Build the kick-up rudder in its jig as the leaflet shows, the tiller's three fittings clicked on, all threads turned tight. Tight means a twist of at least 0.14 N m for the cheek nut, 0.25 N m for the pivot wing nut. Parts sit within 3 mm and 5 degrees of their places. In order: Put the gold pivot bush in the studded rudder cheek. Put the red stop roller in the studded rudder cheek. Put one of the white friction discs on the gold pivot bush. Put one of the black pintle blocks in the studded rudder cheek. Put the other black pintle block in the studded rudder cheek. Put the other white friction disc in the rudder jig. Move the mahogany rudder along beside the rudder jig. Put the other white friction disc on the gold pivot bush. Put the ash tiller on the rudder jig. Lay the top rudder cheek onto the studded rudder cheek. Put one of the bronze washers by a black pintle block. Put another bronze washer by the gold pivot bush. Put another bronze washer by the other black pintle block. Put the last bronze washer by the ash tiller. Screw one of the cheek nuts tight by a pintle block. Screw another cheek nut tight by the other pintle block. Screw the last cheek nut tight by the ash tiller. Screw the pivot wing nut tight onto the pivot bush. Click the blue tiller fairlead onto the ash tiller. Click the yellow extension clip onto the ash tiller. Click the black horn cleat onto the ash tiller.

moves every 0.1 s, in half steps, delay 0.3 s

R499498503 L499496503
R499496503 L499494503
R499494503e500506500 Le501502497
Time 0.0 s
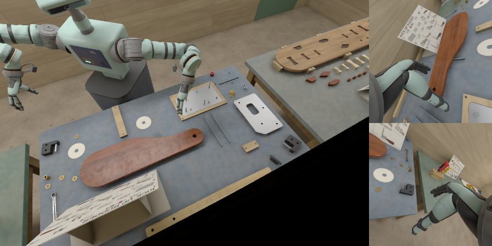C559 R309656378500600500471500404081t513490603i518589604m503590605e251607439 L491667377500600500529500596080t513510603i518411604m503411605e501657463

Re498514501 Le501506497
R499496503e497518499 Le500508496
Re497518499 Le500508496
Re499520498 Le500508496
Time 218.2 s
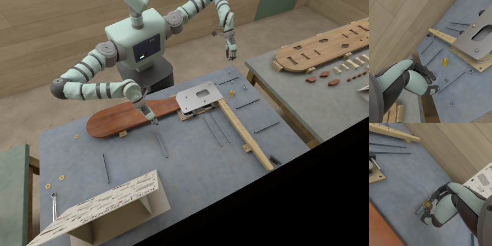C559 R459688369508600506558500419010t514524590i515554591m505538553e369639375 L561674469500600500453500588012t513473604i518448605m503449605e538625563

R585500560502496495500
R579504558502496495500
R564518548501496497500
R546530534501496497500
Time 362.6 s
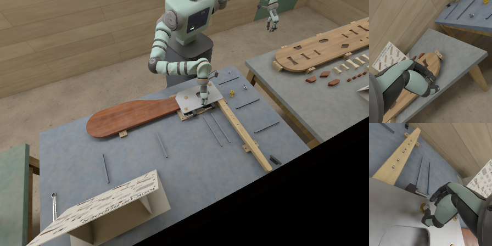C559 R524700405500600500501500400012t513522592i515555592m505537562e453670451 L641674541500600499455501589012t513473604i518448605m503448605e619625634

R462496489500484500500
R497496470502484499500
R531498472500484500500
R548500495500484500500
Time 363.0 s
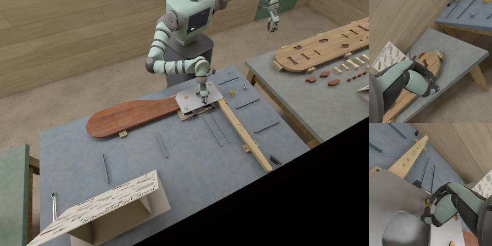C559 R518700408500600500513500401009t515525590i514556592m505537562e443669453 L641674540500600500455500589012t513473604i518448605m503448605e619625635

R532498518500484500500
R499496531499486498500
R467498524500486500500t502502499
R450496501500484500500
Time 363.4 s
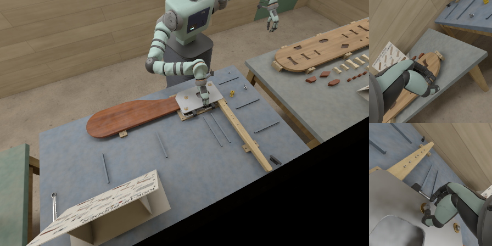C559 R524700406500600501526501403012t512522592i515555592m505537562e448671452 L641674540500600500455501589012t513473604i518448605m503448605e619625634

R465496481500484500500
R505496472500484500500i500497499
R537498481500484500500i500499500
R549498506500484500500
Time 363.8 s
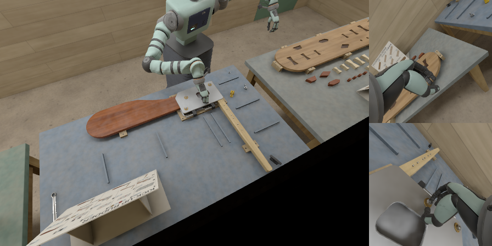C559 R518700407500600500537500407009t515525590i514556592m505537562e439669454 L641674540500600500455500589012t513473604i518448605m503448605e619625635

R528498527500484500500t501502500
R491498533499486498500
R462498517500486500500
R451496489500484500500
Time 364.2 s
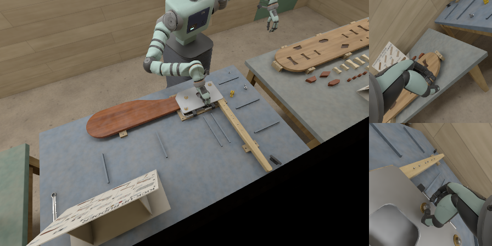C559 R524700406500600500548500413012t513522592i514555592m505537562e445671453 L641674540500600500455500589012t513473604i518448605m503448605e619625634

R472496473502484499500
R512498473502484499500i500497499
R540498491500484500500
R544498519500484500500
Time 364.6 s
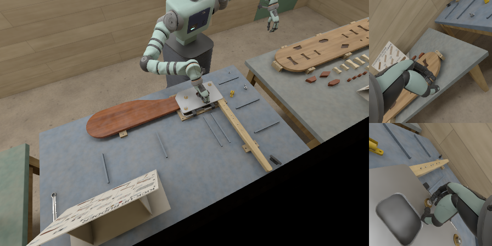C559 R518700406500600500559500419009t514524591i514556592m505537562e437669455 L641674540500600500454500589012t513473604i518448605m503448605e619625635

R519496533500484500500
R483496530499486498500
R459496507500486500500t502502499
R458496480500484500500
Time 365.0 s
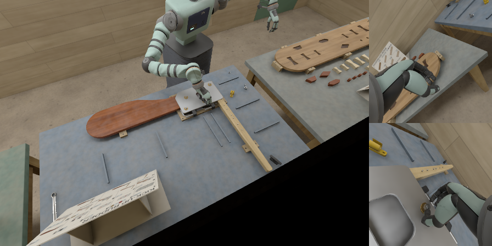C559 R524700407500600501568501427012t512522592i514555592m505537562e442671454 L641674540500600500455500589012t513473604i518448605m503448605e619625634

R481498467500484500500
R518498476500484500500t499500500
R540498501500484500500
R537498529500486500500
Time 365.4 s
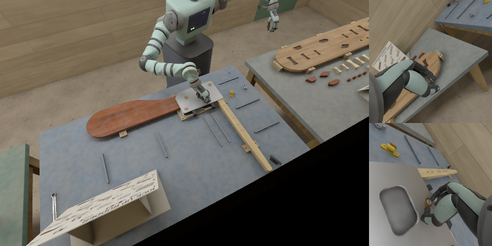C559 R519700406500600500577500436009t515525591i514556592m505537562e437670455 L641674540500600500454500589012t513473604i518448605m503448605e619625635

R510498537500486500500t501501500
R477496526500484500500t504503499e476506511
R460496499500484500500
R464498470500484500500t501500500
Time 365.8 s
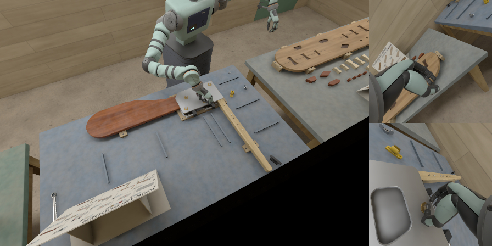C559 R524700408500600501584500446010t513523591i514555592m505537562e441671454 L641674540500600500455500589012t513473604i518448605m503448605e619625634

R477500460500488500500
R496498473
R507496490
hold
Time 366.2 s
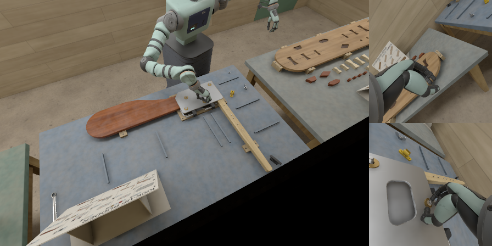C559 R519700405500600500590501456010t515524591i514557592m505537562e439672455 L641674541500600499454500589012t513473604i518448605m503448605e619625635

hold
hold
R498498501
hold
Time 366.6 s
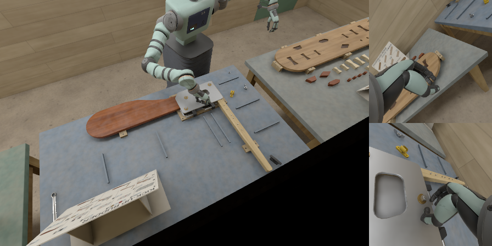C559 R519700403500600501590500457009t515524591i514555592m505537562e441672454 L641674540500600500455500589012t513473604i518448605m503448605e619625634

hold
R519496507
R537496514
R535498528
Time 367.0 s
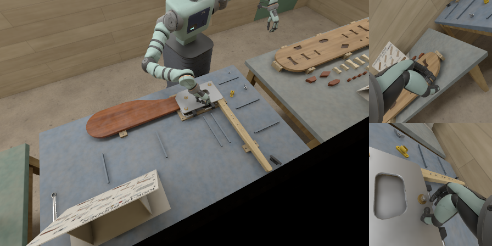C559 R520700403500600501590500457009t515524591i514555592m505537562e441672454 L641674540500600500455500589012t513473604i518448605m503448605e619625634

R519496542
R492498535t504503499
R467498510t504504498
R463496482t501502499
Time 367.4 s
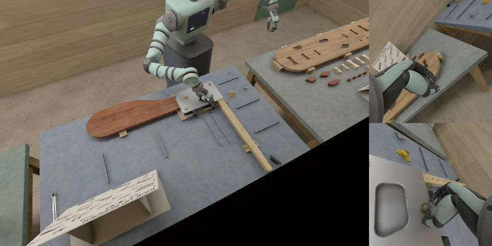C559 R525700407500600501590500457012t511521592i514555592m505537562e443672454 L640674540500600500455500589012t513473604i518448605m503448605e619625634

R476496462
R506498469t500499500
R535498495
R538496525
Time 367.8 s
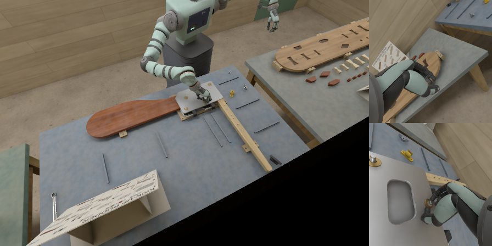C559 R520700405500600500590500457009t515525590i514556592m505537562e440671455 L641674541500600499454500589012t513473604i518448605m503448605e619625635

R522496543
R493496534t504503499
R467496509
R460498481
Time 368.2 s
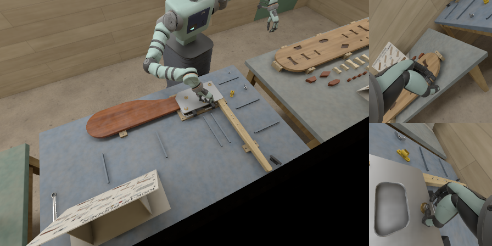C559 R525700408500600501590500457011t513522591i514555592m505537562e443672454 L640674540500600500455500589012t513473604i518448605m503448605e619625634

R477498464
R506498471
R535498495
R538496525t499499500
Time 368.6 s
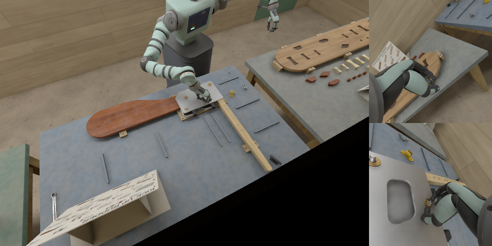C559 R520700404500600501590500457009t515525590i514556592m505537562e439671455 L641674540500600500454500589012t513473604i518448605m503448605e619625635

R522496543
R493496534t504503499
R467496510
R462496480
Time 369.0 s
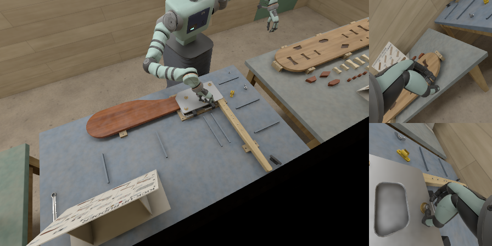C559 R525700409500600501590500457011t512523591i514555592m505537562e442672454 L640674540500600500455500589012t513473604i518448605m503448605e619625634

R476498462
R506500471
R535498495t500499500
R538496525
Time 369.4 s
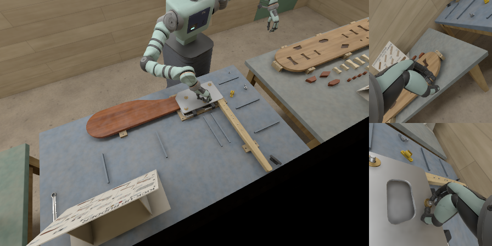C559 R520700405500600501590500457009t515525590i514556592m505537562e439671454 L641674541500600499454500589012t513473604i518448605m503448605e619625635

R522494543e502510504
R492496536t506502500
R468496512t506503499
R463498482t501501500
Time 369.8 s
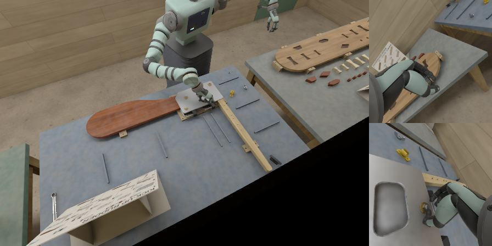C559 R524700408500600501590500457011t512523591i514555592m505537562e443672454 L640674540500600500455500589012t513473604i518448605m503448605e619624634

R476498462
R506500471t499500500
R536498497
R538496525
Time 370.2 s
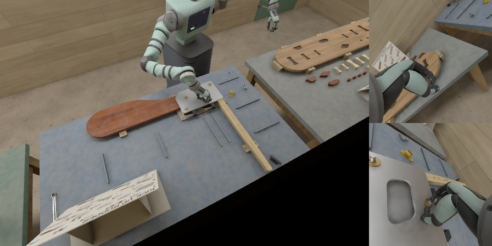C559 R520700405500600501590500457010t515524591i514556592m505537562e440671455 L641674541500600499454500589012t513473604i518448605m503448605e619624635

R522496543
R493496534t506503499
R467498510
R463498482
